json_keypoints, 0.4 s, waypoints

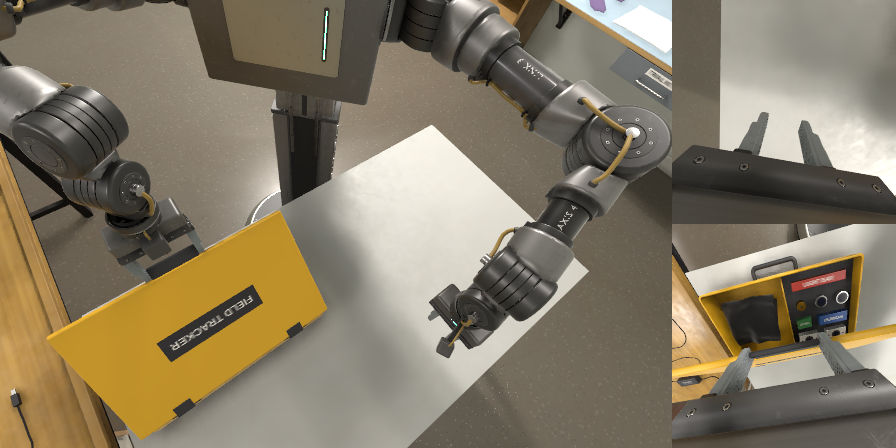R 529 -127 283, 9 9 -99, -70 71 0, 90. L 529 420 152, 0 0 -100, -71 -71 0, 43. Camera 720 153 875, -48 0 -88, -15 98 9
{"right": {"points": [517.9, -137.8, 401.9, 568.0, -165.6, 283.0, 490.5, -87.5, 283.0]}, "left": {"points": [528.8, 420.3, 271.5, 506.5, 397.6, 151.6, 551.0, 442.2, 151.5]}}

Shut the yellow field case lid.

{"right": {"points": [481.8, -172.9, 317.0, 524.7, -205.6, 197.4, 450.2, -130.4, 197.0]}, "left": {"points": [529.7, 420.9, 270.7, 507.2, 398.2, 150.8, 551.7, 442.9, 150.6]}}
